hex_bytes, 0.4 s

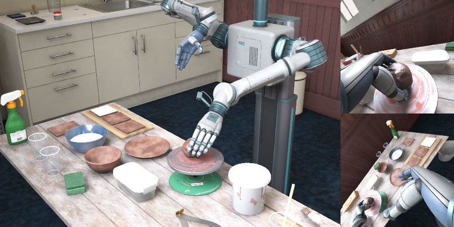R 60 498 1700, 4 44 -90, -81 54 22, 93, tips 15 -10 122, 21 103 119, 4 105 123, -13 105 119, -28 101 98. L 64 705 1328, -40 91 -11, 27 24 93, 81, tips 14 -5 122, 21 -104 119, 3 -98 124, -12 -98 119, -28 -96 102. Camera 840, -1 40 92, 100 3 0

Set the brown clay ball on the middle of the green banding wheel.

8008008008008008000008008008008008008008008008008008008008008008007CD81F8488008008004A9800800800800800800800800800800800800800800800
